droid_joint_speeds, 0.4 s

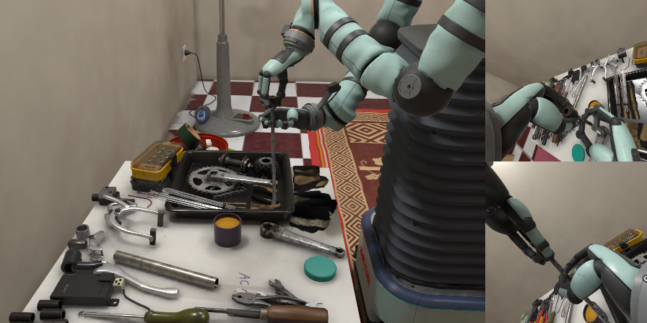R joints 32 11 -57 69 62 40 31, 492 79 605, 37 93 0, 93 -37 0, 0, tips 16 30 90, 16 44 91, 5 38 53. L joints 40 6 -38 102 41 -151 145, 487 71 655, 0 0 -100, -72 -70 0, 13, tips 12 -26 104, 18 -53 106, 4 -49 105. Torso joints 117. Camera 483 937 969, 7 -88 -46, -100 -8 0

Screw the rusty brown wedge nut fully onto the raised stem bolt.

[0.00, 0.00, 0.00, 0.00, 0.00, 0.00, 0.00, 1.00, 0.000, 0.000, 0.000, 0.000, 0.000, 0.000, 0.000, 0.000, 0.000, 0.46, 1.22, -0.76, 0.53, 0.09, 2.00, -1.75, 1.00, 0.002, -0.017, -0.006, -0.002, 0.012, -0.005, 0.000, 0.003, -0.003, 0.000]
